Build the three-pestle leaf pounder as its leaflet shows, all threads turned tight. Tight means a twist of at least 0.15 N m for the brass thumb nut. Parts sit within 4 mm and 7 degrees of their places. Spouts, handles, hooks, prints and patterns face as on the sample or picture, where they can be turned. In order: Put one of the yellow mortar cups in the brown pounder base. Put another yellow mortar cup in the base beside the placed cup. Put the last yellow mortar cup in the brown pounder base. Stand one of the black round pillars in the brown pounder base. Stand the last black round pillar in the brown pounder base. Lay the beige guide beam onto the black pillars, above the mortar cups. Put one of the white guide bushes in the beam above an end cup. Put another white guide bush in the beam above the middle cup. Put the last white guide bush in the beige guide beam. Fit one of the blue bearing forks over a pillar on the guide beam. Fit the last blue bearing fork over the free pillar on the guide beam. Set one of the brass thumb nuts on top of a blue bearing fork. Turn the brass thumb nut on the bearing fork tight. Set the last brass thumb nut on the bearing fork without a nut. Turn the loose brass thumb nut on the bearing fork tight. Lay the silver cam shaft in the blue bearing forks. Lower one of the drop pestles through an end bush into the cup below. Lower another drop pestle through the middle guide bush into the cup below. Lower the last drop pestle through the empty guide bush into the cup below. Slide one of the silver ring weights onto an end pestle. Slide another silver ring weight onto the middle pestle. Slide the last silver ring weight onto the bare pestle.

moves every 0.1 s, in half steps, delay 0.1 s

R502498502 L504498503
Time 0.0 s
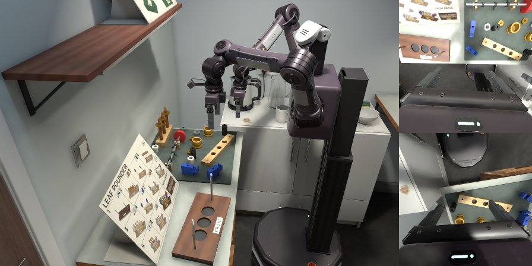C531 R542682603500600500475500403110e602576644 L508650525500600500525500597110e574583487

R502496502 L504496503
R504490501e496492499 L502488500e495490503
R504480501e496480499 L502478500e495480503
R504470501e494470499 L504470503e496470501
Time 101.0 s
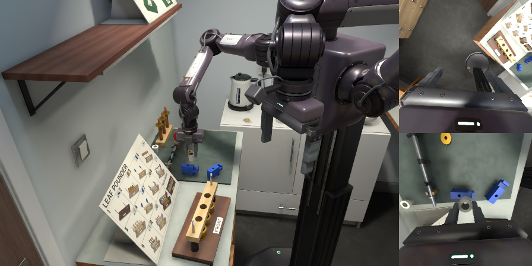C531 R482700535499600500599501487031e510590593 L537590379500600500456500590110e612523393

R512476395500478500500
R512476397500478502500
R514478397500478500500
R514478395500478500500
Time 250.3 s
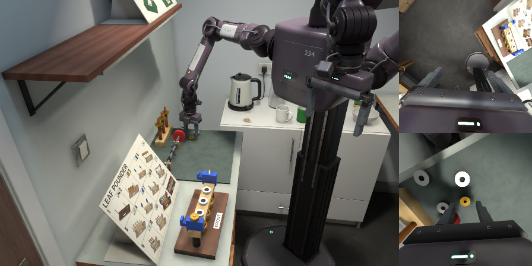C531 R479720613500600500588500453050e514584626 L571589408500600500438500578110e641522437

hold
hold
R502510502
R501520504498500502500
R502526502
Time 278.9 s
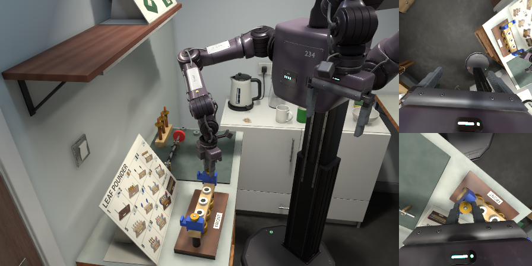C531 R501693496500600500550500413028e486601564 L571590407500600500438500578110e641523437

R500498500500498500510
R500498500500498500508
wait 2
R504500503500500500500
hold
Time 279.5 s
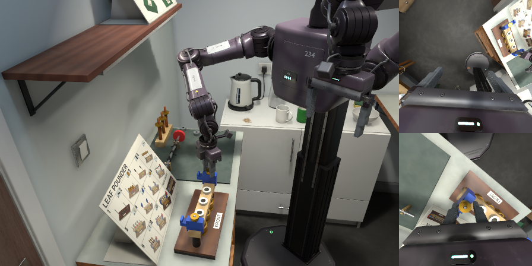C531 R501693495500600500550500414036e486601564 L571590407500600500438500578110e641523437

hold
hold
R500498502
hold
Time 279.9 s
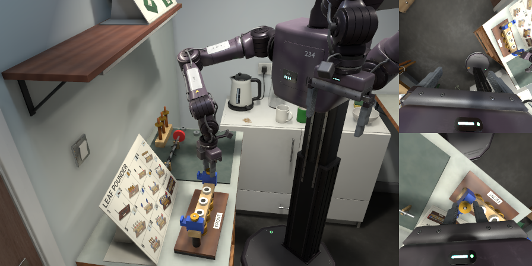C531 R501693495500600500550500413036e486601564 L571590407500600500438500578110e642523437

hold
hold
R502498502500482500500
R502498502500458500500e497486492
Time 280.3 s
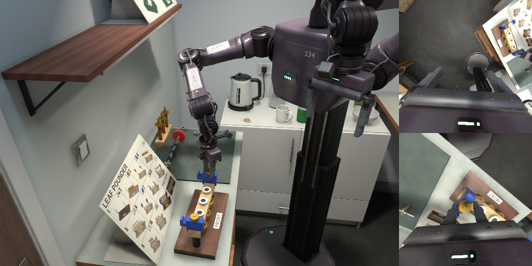C531 R501693495500600500552500414036e486601564 L571590407500600500438500578110e642523437

R502498502500430500500
R502500502500406500500
R502500502500394500500
R502498502500390500500e497480490
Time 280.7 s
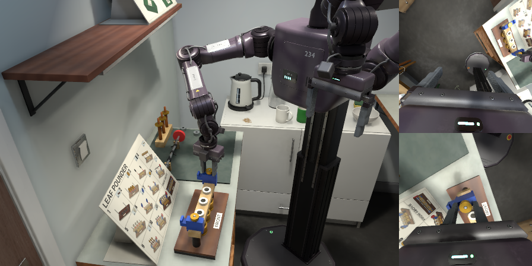C531 R501693495500600500591500457036e486598563 L571590407500600500438500578110e642523437

R502498502500390500500
R502500502500392500500
R502500502500392500500e498478488
R502498502498390500500
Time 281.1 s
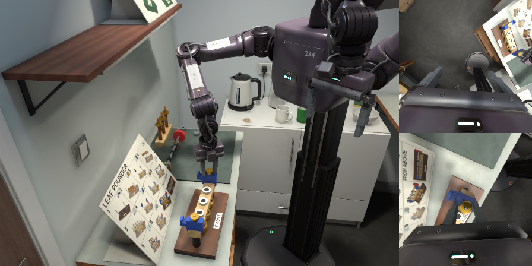C531 R501693495501600500592499538036e485594562 L571590407500600500438500578110e642522437

R502498502500392500500
R502498502500392500500
R502498500500390500500e500478482
R502498502500390500500
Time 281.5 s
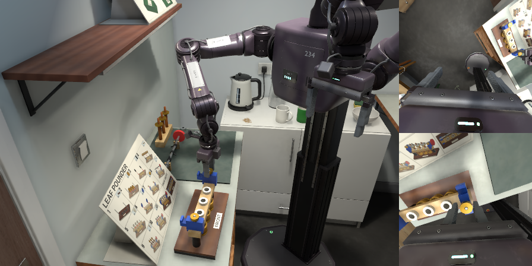C531 R501693495501600500534500594036e485590559 L571590407500600500438500578110e642523437

R502498502500392500500
R502498502500392500500e502474484
R502500502500392500500
R500498502498392500500
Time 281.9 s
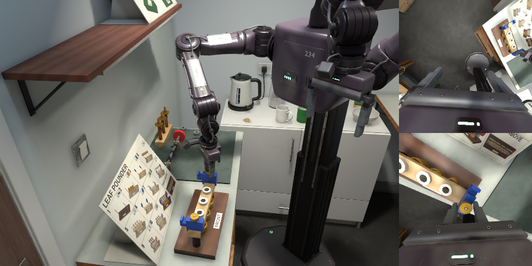C531 R501692495500600501454499589036e485584556 L571590407500600500438500578110e642523437

R502498502498390500500
R499498504500390500500e501492494
R500500502500392500500e501504496
R502500502500392500500e501504496
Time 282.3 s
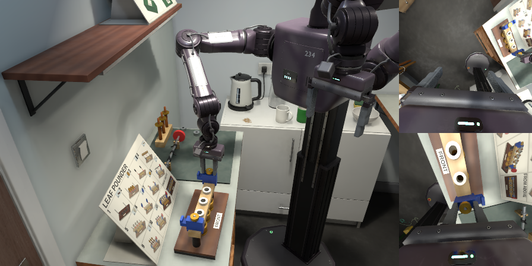C531 R501692495500600501403500525036e485580554 L571590407500600500438500578110e642522437

R502498502500390500500e501502496
R502498502500392500500e501500496
R502500502500392500500e501502496
R502500502500392500500e501500496
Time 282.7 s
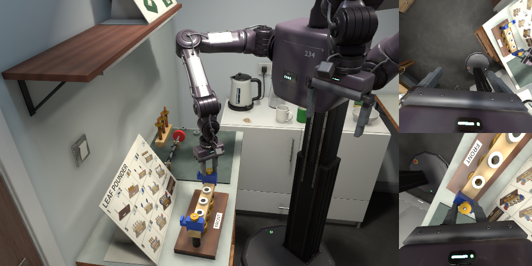C531 R501693495499600500416500446036e485581554 L571590407500600500438500578110e642522437

R500498502500392500500
R502498502500396500500
R502498500500418500500
R502498502500446500500
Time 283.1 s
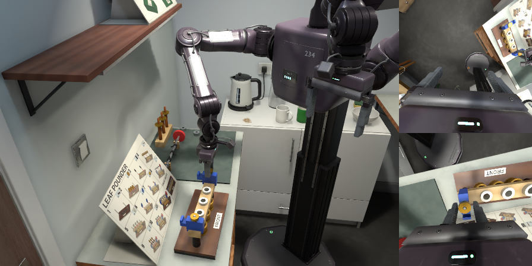C531 R501693495499600500479500402036e486578553 L571590407500600500438500578110e642522437

R500498502500474500500
hold
hold
hold
R502500502500500500486
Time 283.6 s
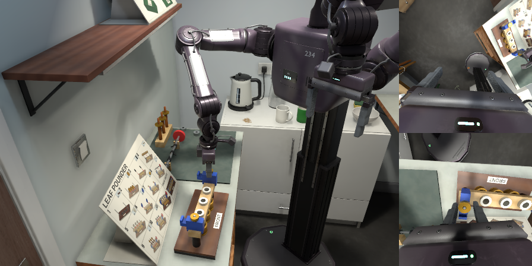C531 R501692495499600500496500400036e486577552 L571590407500600500438500578110e642522437

hold
hold
hold
R502498500498500500500
hold
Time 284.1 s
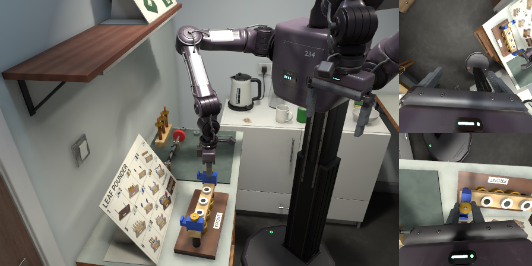C531 R501693496499600501496501400027e486577552 L571590408500600500438500578110e642522437

hold
hold
hold
R500498500498510500500
R500498500498526500500
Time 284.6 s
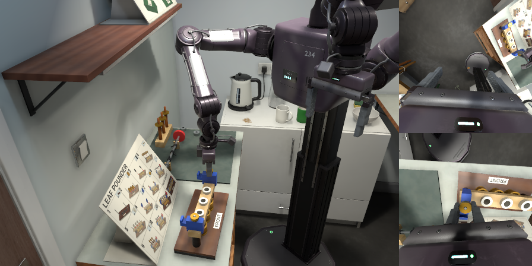C531 R501693496500600500495500400027e486577552 L571590407500600500438500578110e642522437

R500498500498560500500
R500498500500592502500
R500498498500606502500
R500498498498610502500
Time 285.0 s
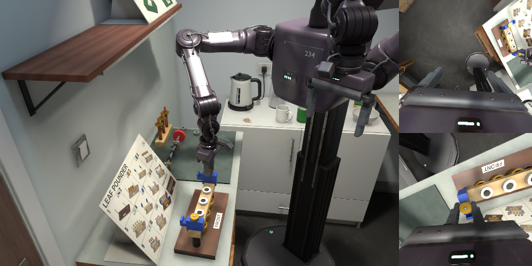C531 R501693496500600501446501416027e486580554 L571590407500600500438500578110e642522437

R500498498498610502500
R500498498498610502500e499520508
R500498498498610502500
R500498498500610502500
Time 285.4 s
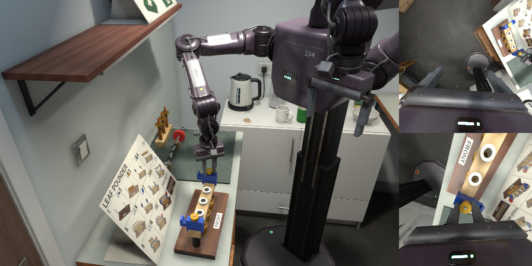C531 R501693496500600501401500483027e485585557 L571590408500600500438500578110e642522437

R500498498500610502500
R500498498500608502500
R500498498500610502500
R500498500500610502500e502516502
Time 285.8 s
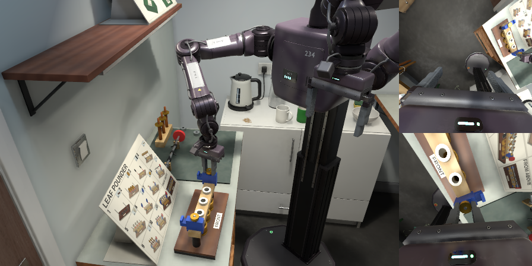C531 R501693496501600501421500561027e485591560 L571590408500600500438500578110e642523437

R498498500500610502500
R498498500502610502500
R498498500502610500500
R498498500500610500500
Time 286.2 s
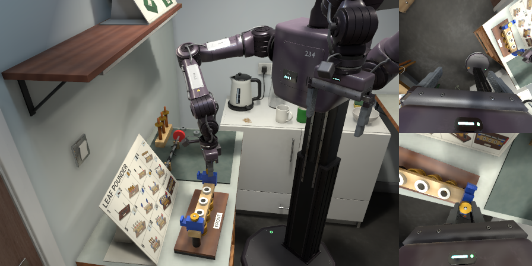C531 R501693496501600500492500600027e485595562 L571590407500600500438500578110e641523437

R498498500500610500500e502512502
R500498500502610500500e501500494
R500498500502610500500e501500494
R500498500500610500500
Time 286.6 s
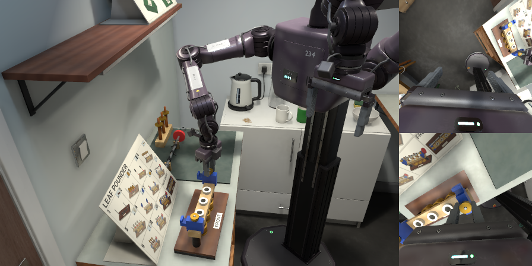C531 R501693496501600500568500573027e486598563 L571589407500600500438500578110e641522437

R500498500500608500500e499496496
R500498500500608500500
R500500500500610500500e502510498
R500500500500610500500e501500494
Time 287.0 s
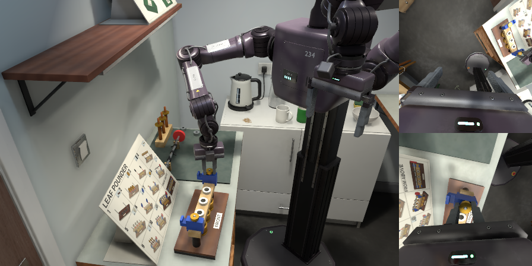C531 R501693496500600499600500499027e486598563 L571590407500600500438500578110e641523437

R500500500500610500500e499494494
R500500500500602500500
R500498500500572500500
R500498500500540500500
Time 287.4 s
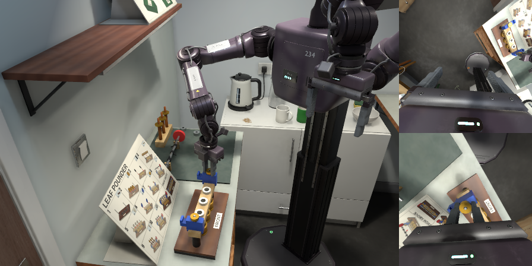C531 R501693496500600499571500430027e486599563 L571590407500600500438500578110e641523437

R500498500500516500500
R500498500500504500500
hold
hold
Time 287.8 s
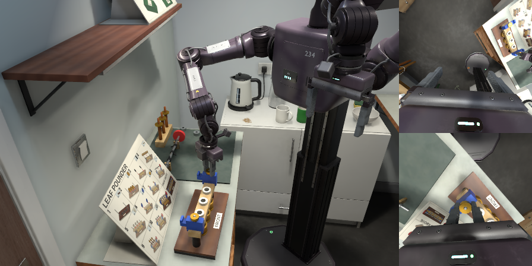C531 R501693496500600499562500421027e486600564 L571590407500600500438500578110e641523437

R500498500500500500510
hold
hold
hold
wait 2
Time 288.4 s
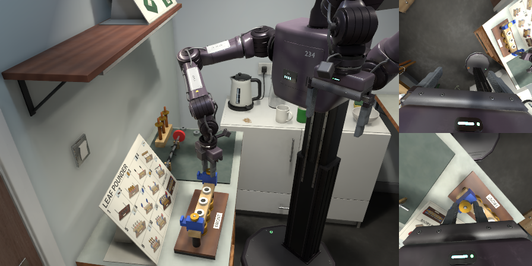C531 R501693495500600499562500421037e486600564 L571590407500600500438500578110e641523437

hold
hold
hold
R502500502500454500500
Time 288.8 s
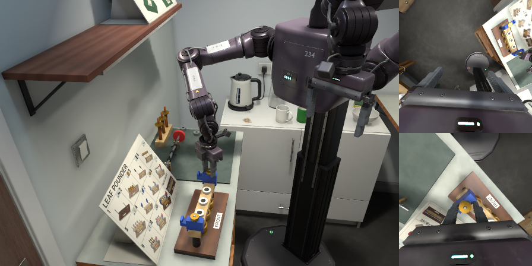C531 R501693495500600500562500421037e486600564 L571590407500600500438500578110e642523437

R502500502500410500500e497484490
R502500502500396500500
R502498500500402500500
R502498502500438500500
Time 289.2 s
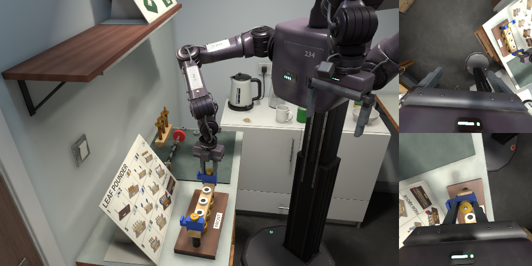C531 R501693496500600500596500473037e486597563 L571590407500600500438500578110e642523437

hold
hold
hold
R500498502500500500486
hold
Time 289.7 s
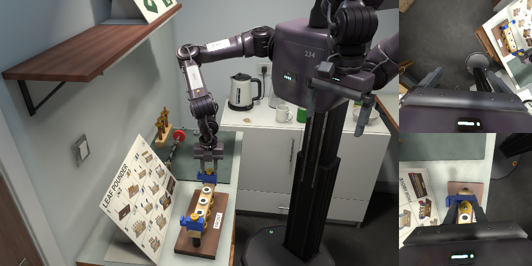C531 R501693496500600500600500491037e485596562 L571590407500600500438500578110e642523437

R502498500
hold
hold
hold
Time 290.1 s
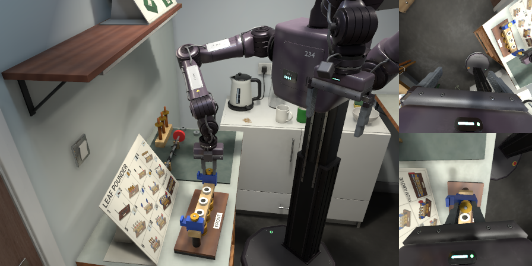C531 R501693495500600500600500491027e485596562 L571590407500600500438500578110e642523437

hold
R500500502500500500495
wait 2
R500500502500534500500
R500500502500562500500e502508502
R500500502500544500500
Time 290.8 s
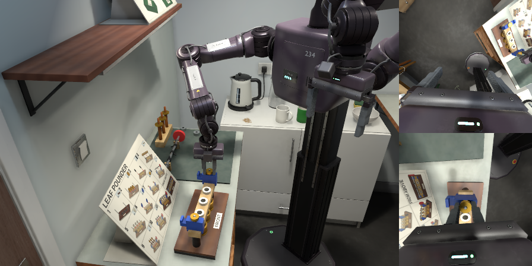C531 R501693495500600500598500480027e486597562 L571590407500600500438500578110e642523437

hold
R502500502500502502500
hold
hold
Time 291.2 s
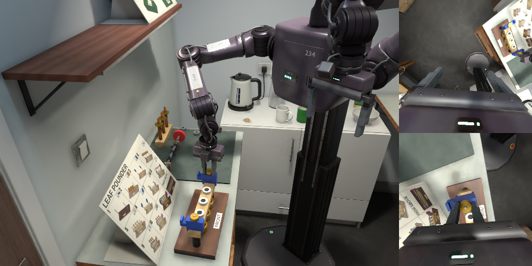C531 R501693495500600500592500462027e486597563 L571590407500600500438500578110e642522437

R502500502500532500500
R502500502500560500500
R502500502500544500500
R502500502500516500500
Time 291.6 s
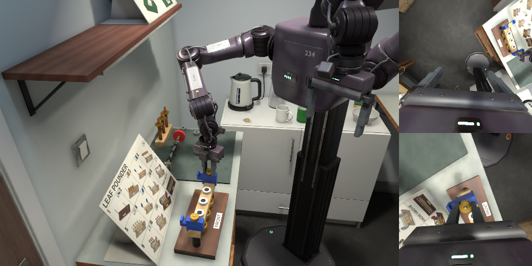C531 R501693495500600500581500442027e486599563 L571590407500600500438500578110e642522437

hold
hold
R502500502500532500500e501502496
R502500502500560500500
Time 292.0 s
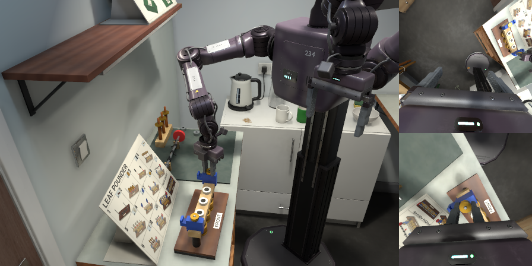C531 R501693495500600500577500436027e486599564 L571590407500600500438500578110e642522437

R502500502500544502500
R502500502500516500500
hold
hold
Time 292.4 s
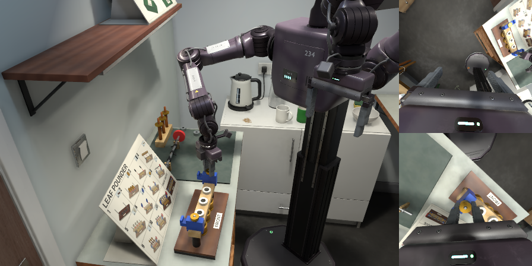C531 R501693496500600500554499416027e486600564 L571590407500600500438500578110e642522437

R502500500500500500510
hold
hold
hold
hold
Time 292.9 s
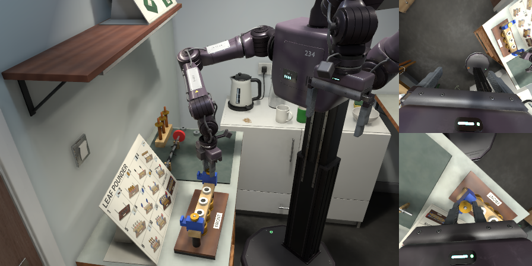C531 R501693495500600500554499416037e486600564 L571590407500600500438500578110e642522437

hold
hold
R501498504500482502500
R501498504500458500500
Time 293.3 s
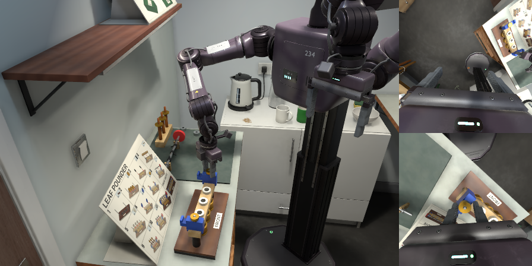C531 R501693495500600500556500417037e486600564 L571590407500600500438500578110e642522437

R502498502500428500500e497486492
R500498500500406500500
R502498500500394500500
R502500502500390500500e498482488
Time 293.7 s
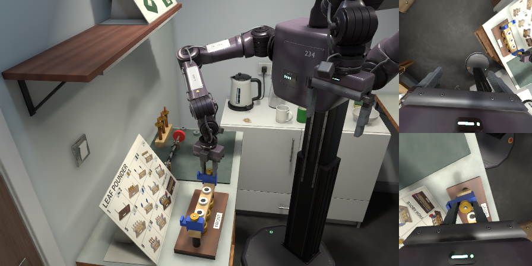C531 R501693495500600500592500462037e486598563 L571590407500600500438500578110e642522437

R502500502498390500500
R502498502498392500500
R502498502500392500500e498478486
R502498502500392500500
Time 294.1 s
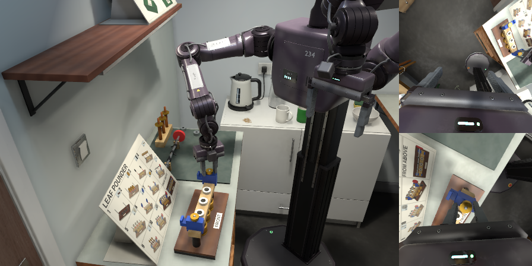C531 R501693495501600499590500543037e485594562 L571590407500600500438500578110e642522437

R500498502500392500500
R502500502500396500500e500480482
R502498500500418500500
R502498502500446500500
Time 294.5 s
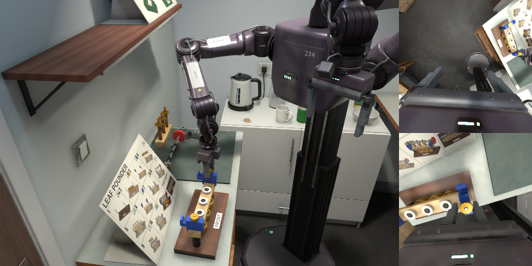C531 R501693495501600500533499594037e485589559 L571589407500600500438500578110e642522437

R502500502498474500500
hold
hold
R499498504500500500486
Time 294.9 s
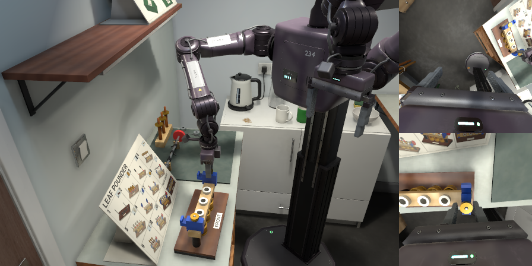C531 R501693495501600500516500599037e485588559 L571590407500600500438500578110e642522437

hold
hold
hold
hold
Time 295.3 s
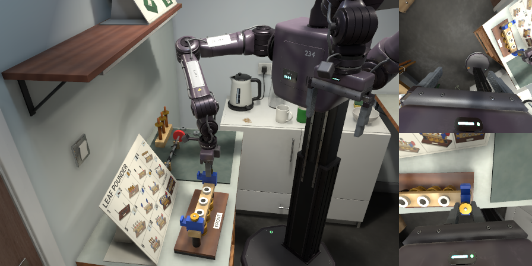C531 R501693496501600500516500599027e485588559 L571590407500600500438500578110e642522437

hold
R502498498500500502495
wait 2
R502500500500534500500
R502500500500562500500
R502500498500546500500
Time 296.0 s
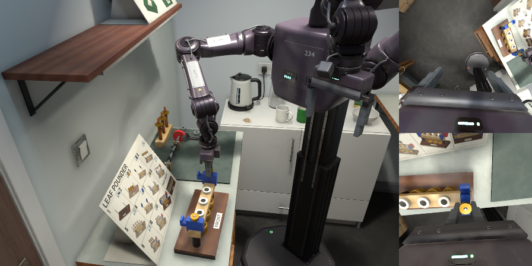C531 R501693496501600500526499597027e485589559 L571590408500600500438500578110e642522437

hold
hold
hold
R502500498500534500500e501504496
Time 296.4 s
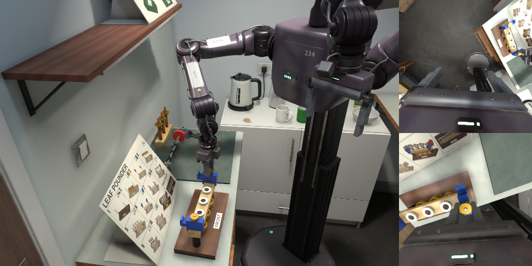C531 R501693496501600500545499590027e485590560 L571589408500600500438500578110e642522437

R502500498500562500500
R502500498500546500500
hold
hold
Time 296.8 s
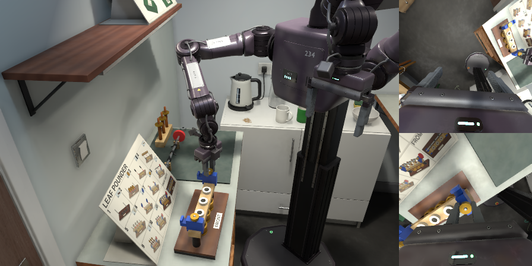C531 R501693496501600500568500573027e485591561 L571590408500600500438500578110e641523437

hold
R502500498500534500500
R502500498500562500500
R502500498500544500500
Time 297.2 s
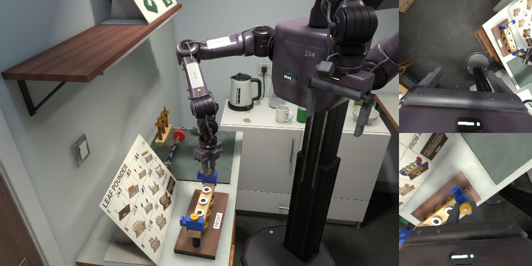C531 R501693496501600500576500565027e485592561 L571590408500600500438500578110e641522437

R500500498500516500500
hold
hold
R501500496500534500500e501502492
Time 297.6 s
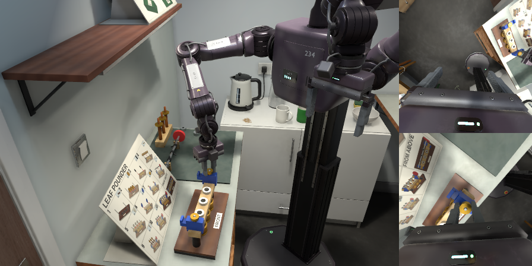C531 R501693496501600500587500549027e485593562 L571589408500600500438500578110e641522437

R501500496500562500500
R501500496500546500500
hold
hold
